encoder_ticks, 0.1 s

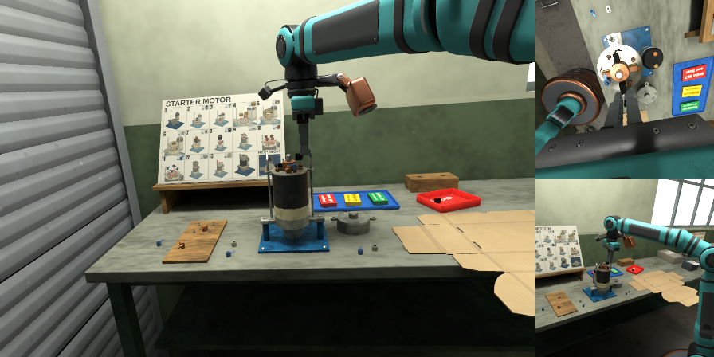R joints 0 5 84 0 91 116, 709 4 238, 0 0 -100, 90 -44 0, 8. Camera 61 352 385, 90 -35 -28, -38 -92 -8
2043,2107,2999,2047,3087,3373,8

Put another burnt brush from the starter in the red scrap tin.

2048,2112,2961,2048,3120,3360,0
